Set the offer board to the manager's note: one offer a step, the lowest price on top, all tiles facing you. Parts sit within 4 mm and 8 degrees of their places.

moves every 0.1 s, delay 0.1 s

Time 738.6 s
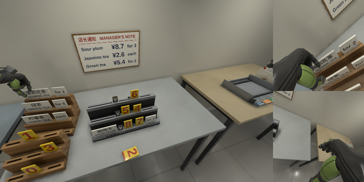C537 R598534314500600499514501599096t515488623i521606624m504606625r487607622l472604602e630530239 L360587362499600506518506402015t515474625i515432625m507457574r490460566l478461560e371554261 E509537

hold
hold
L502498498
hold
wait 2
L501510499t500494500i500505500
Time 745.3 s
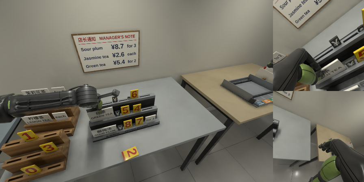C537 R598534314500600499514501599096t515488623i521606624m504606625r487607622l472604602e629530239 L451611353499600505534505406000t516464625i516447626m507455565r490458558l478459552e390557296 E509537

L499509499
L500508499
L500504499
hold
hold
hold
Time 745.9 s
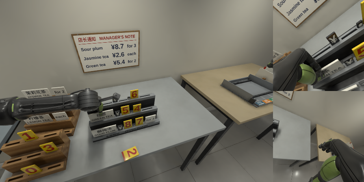C537 R598534314500600499514501599096t515488623i521606624m504606625r487607622l472604602e629530239 L451614353499600505534505406000t516463625i516447626m507455565r490458558l478459552e390558296 E509537

L499501498t501495499i500501500
Lt500501500i500499500
L500500498t500502500i500498500
L500499498t500504500i499496501
L499497498t500509499i498485500m500501502r500500502l500500502
L499493499t500513499i498479499m500501505r500500503
L499485499t500507499i499488498m500500503r500501504l501503503
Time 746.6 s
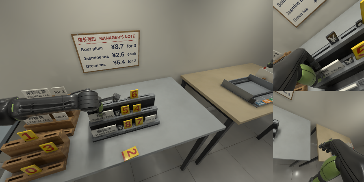C537 R598534314500600499514501599096t515488623i521606624m504606625r487607622l472604602e629530239 L451614353499600505534505406009t515471625i515439627m507456566r490458559l478459553e390558296 E509537

L498477500t500501500i500496499m500500502r500500504l501502503
L491471503i500502500m500500502l500500503
L482470507500501500500r500500502l500499503e490487489
L470471513501503499500m500500502r500500502l500500502e483488480
L461474517501504497500m500500502
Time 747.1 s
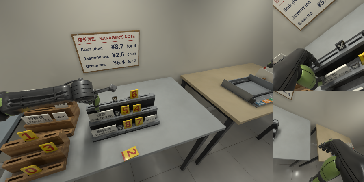C537 R598534314500600499514501599096t515488623i521606624m504606625r487607622l472604602e629530239 L446601355499600505533506406016t515475624i515431625m507456570r490459564l478460558e385553291 E509537

L456477518501504496500m500500502r500501501l501500501
L454479519501504497500m500500502r500501501l501500501
L454481519501503497500m499500502
L454482519501503497500m499500502
L455482518501504497500r500500501
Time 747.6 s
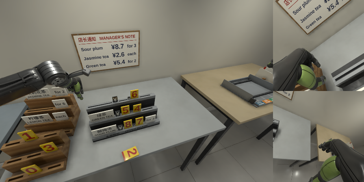C537 R598534314500600499514501599096t515488623i521606624m504606625r487607622l472604602e630530239 L423590365506600507527505404016t515475624i515432625m506457573r490459565l479461559e377552278 E509537

L455481518502504497500
L455480517502504497500
L455479517501504497500
L457479516501503498500e502493504
L461481515501503498500
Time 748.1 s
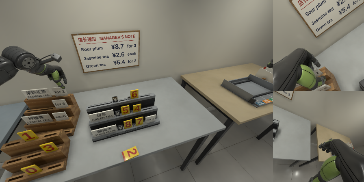C537 R598534314500600499514501599096t515488623i521606624m504606625r487607622l472604602e630530239 L399580375512599508520505402016t515475624i515432625m506457574r490459566l479461560e376551276 E509537

L469485511
L478491507
L489495503
hold
hold
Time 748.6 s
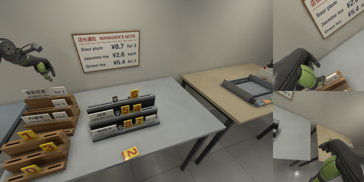C537 R598534314500600499514501599096t515488623i521606624m504606625r487607622l472604602e630530239 L386575380514599508518506402016t515475624i515432625m506457574r490459566l479461560e378550278 E509537

hold
hold
hold
L501499498
hold
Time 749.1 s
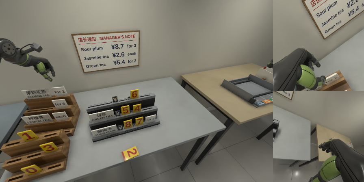C537 R598534314500600499514501599096t515488623i521606624m504606625r487607622l472604602e630530239 L386575380514599508518506402016t515475624i515432625m506457574r490459566l479461560e378550278 E509537

hold
hold
L502510498t499495500i500505500
L502521498
L501530499t500495500i500505500
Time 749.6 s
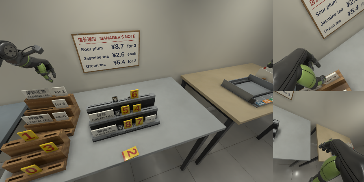C537 R598534314500600499514501599096t515488623i521606624m504606625r487607622l472604602e630530239 L387579379514599508518506402011t515471625i515435625m506457574r490459566l479461560e377551277 E509537

L501532499t500495500i500505500
L501527499t500495500i500505500
L500519498t500495500i501505500
L501511498t500495500i501506500
L501505498t500495500i501505500
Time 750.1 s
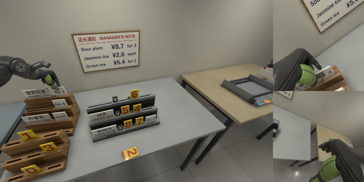C537 R598534314500600499514501599096t515488623i521606624m504606625r487607622l472604602e630530239 L387592379514599508518506402000t515464625i516442626m506457574r490459566l479461560e376554276 E509537

L501501499t500495500i500506500
Lt500498499i500503499
Lt500495498i501507497m500500499r500500498l500500499
Lt501493497i502508496m501500497r500500497l500500497
L500495499t501490497i501504498r500500497
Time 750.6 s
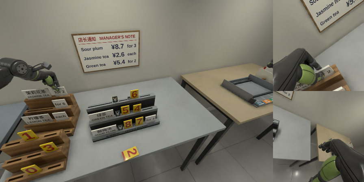C537 R598534314500600499514501599096t515488623i521606624m504606625r487607622l472604602e630530239 L387593380514599508518506402000t515463625i516447626m506457573r490459564l479461558e376554276 E509537

L500491499t501491497m500500497r500500497l501500497
L501486499t501493498i501506497m500500497r500500497
L501484498i501508497m500500497r500500497l501499498
L501484499t500495498m500500497r500500497l500500498
L501487499
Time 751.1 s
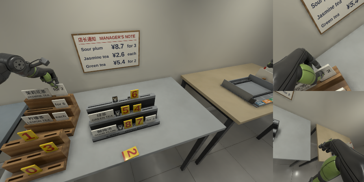C537 R598534314500600499514501599096t515488623i521606624m504606625r487607622l472604602e630530239 L387587379514599508518506402000t515461624i516445626m506456568r490460560l479460554e376553276 E509537

L500493499m500500497r500499498l500499498
hold
hold
Lt501493498m500499499r500499499
L501497498
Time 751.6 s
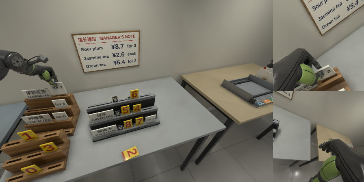C537 R598534314500600499514501599096t515488623i521606624m504606625r487607622l472604602e630530239 L387586380514599508518506402000t515462624i516445625m506456565r490459558l479459552e376553276 E509537

L504488496
L508479494
L520477488
L532480481e497494493
L541487477500499501500e496495492
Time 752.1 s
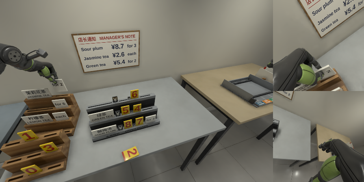C537 R598534314500600499515501599096t515488623i521606624m504606625r487607622l472604602e630530239 L395577375514599509518506402000t515462624i516445625m506455564r490458558l479459552e376551274 E509537

L546493477500498500500
L548499478499497500500
L549502480499497500500
L549504482499497500500
L549505483499497500500
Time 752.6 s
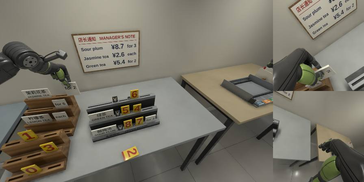C537 R598534314500600499514501599096t515488623i521606624m504606625r487607622l472604602e630530239 L420577365512599509523505403000t515462624i516445625m506455564r490458558l479459552e376551276 E509537

L550506484499496500500e511493519
L550507485500496500500e514493523
R500499498 L549507487500497500500e518495527
L550508489499497500500e522495531
L550510490499497500500e527496534
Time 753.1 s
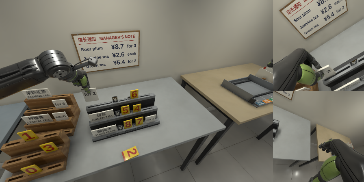C537 R598534314500600499514501599096t515488623i521606624m504606625r487607622l472604602e630530239 L447582358511599508530505405000t515462624i516445625m506455564r490458558l479459552e384548289 E509537

L550510492499497500500e531496534
L550511493499497500500e535497534
L550510495500497500500e538498533
L550511497500497500500e542498531
L549512499
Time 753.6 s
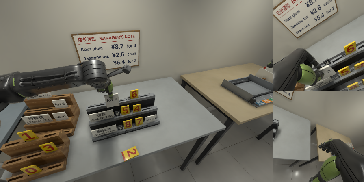C537 R598534314500600499515501599096t515488623i521606624m504606625r487607622l472604602e629530239 L474588355510599508535504406000t515462624i516445625m506455564r490458558l479459552e403546307 E509537

L549512501499498500500
L549513503
L548514506500499499500
L547514509t502494498e548506515
L545515513e548506511
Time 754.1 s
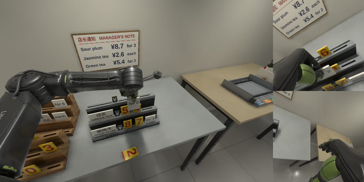C537 R598534314500600499514501599096t515488623i521606624m504606625r487607622l472604602e629530238 L501596359510599507537503407000t515462624i516445625m506455564r490458558l479459552e429549318 E509537

L542516517500499500500e546507507
L533516522
L523515526501500499500
L509513524
L497511518
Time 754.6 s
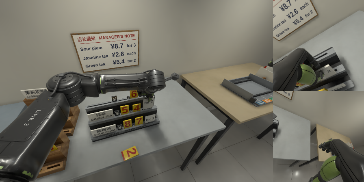C537 R597533314500600499515501599096t515488623i521606624m504606625r487607622l472604602e628529239 L517604370510599507538503407000t515462624i516445625m506455564r490458558l479459552e446553320 E509537

L494505510
hold
hold
hold
hold
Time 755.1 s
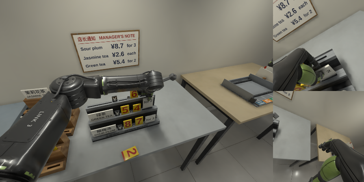C537 R598533314500600499514501599096t515488623i521606624m504606625r487607622l472604602e629529239 L516605373510599508538503407000t515462624i516445625m506455564r490458558l479459552e447554320 E509537

L498499499
L497500499500501500500
L497503499500502501500
L498506499500503501500
L498509499
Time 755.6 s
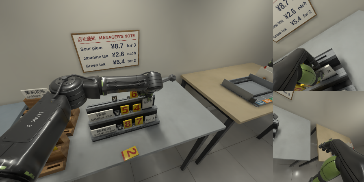C537 R598533314500600499514501599096t515488623i521606624m504606625r487607622l472604602e629529239 L515607373510599507535504406000t515462624i516445625m506455564r490458558l479459552e446555320 E509537

L498510499
L499510499
L499509499
L499509499
L499506499
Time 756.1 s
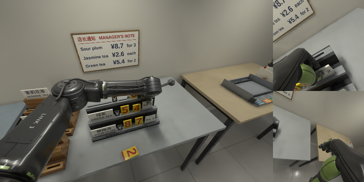C537 R598533314500600499514501599096t515488623i521606624m504606625r487607622l472604602e629529239 L515613373510599507535504406000t515462624i516445625m506455564r490458558l479459552e446558320 E509537

hold
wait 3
L498500499
L497500499
Lt500494499
hold
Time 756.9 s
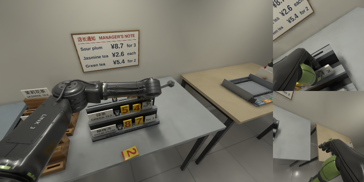C537 R598533314500600499515501599096t515488623i521606624m504606625r487607622l472604602e629529239 L515614373510599508535504406000t515462624i516445625m506455564r490458558l479459552e446559320 E509537

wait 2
Lt500497499i500504499
L499500498t500500499i500501500
L499499498t500502500i500498500
L499498498t500504500i500496500
L499496499t500510500i499489499m500500502r500500502l500500502
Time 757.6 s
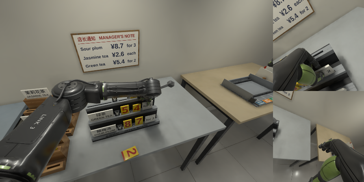C537 R597533314500600499514501599096t515488623i521606624m504606625r487607622l472604602e629529239 L515614373509599507535504406000t515465624i516443626m506455564r490458558l479459552e446559320 E509537

L499492499t500510500i499488500m500501505r500502503l500501502e501494500
L499482499i499492500m500500504r500503504l501503503e501488500
L497471499m500501506r500502504l501502503e498484500
L490460495500501501500m500500505r500500502l500501503e490479499
L481454490499501502500m500501503r500500502l500500502e482476498
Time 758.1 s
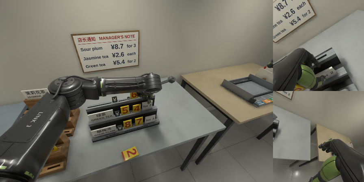C537 R598534314500600499515501599096t515488623i521606624m504606625r487607622l472604602e629529238 L513603372509599508534504406015t515474624i515432625m507457572r491461563l479462557e443552320 E509537

L470456486499502503500m500500502r500500502l500500502e473476496
L462462485499502503500
L455470484499502504500
L452474485499502504500r500499501l500499501
L449479487499502504500
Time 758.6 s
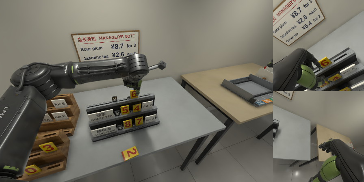C537 R598534314500600499514501599096t515488623i521606624m504606625r487607622l472604602e629529239 L493584364503600506531505405015t515475624i515432625m507457574r491460565l479461559e425542316 E509537

L448483489499502504500e457492483
L446486492499503504500e457493480
L445488494498503504500
L444490497499502504500
L445492500499501504500
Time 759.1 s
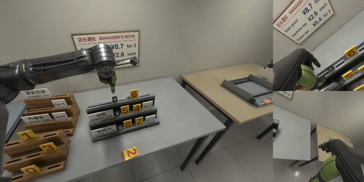C537 R598534314500600499514501599096t515488623i521606624m504606625r487607622l472604602e629530239 L465577361497600504526505404015t515475624i515432625m507457574r491460566l479461559e402541305 E509537

L445493503499502504500
L445494505499502503500e469504473
L445495506500502503500e472504473
L445496508500501503500e476506475
L445497509500501503500e479507477
